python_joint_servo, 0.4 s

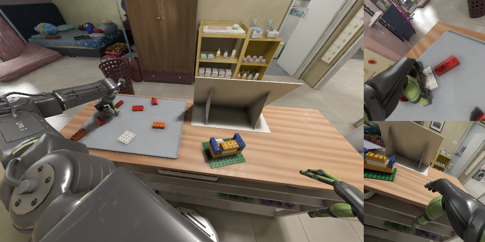R joints -13 57 12 132 -110 53 -166, 391 -240 72, 15 39 -91, 91 31 29, 96, tips 15 -12 123, 21 106 124, 4 106 125, -13 107 122, -28 104 102. L joints 110 95 -125 88 52 -84 107, 302 692 16, 1 0 -100, 27 -96 0, 33, tips 15 -13 111, 16 -78 108, 6 -44 71, -10 -40 63, -21 -39 57. Torso joints 341. Base. Head 33 47. Camera 86 45 510, 57 37 -73, 55 -84 0
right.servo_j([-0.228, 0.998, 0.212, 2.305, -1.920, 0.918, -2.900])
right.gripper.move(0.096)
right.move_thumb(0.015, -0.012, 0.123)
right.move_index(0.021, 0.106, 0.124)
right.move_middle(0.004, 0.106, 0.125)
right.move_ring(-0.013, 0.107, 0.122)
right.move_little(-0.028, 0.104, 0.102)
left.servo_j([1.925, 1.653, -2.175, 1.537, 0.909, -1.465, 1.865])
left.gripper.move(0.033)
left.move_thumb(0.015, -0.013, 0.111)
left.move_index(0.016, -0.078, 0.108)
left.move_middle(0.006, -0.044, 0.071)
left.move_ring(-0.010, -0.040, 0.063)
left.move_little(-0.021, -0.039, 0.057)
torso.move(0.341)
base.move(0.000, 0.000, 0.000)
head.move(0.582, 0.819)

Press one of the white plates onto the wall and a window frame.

left.servo_j([1.951, 1.673, -2.078, 1.660, 0.887, -1.603, 1.832])
left.gripper.move(0.017)
left.move_thumb(0.017, -0.033, 0.106)
left.move_index(0.018, -0.063, 0.103)
left.move_middle(0.006, -0.044, 0.066)
left.move_ring(-0.010, -0.040, 0.059)
left.move_little(-0.021, -0.039, 0.054)
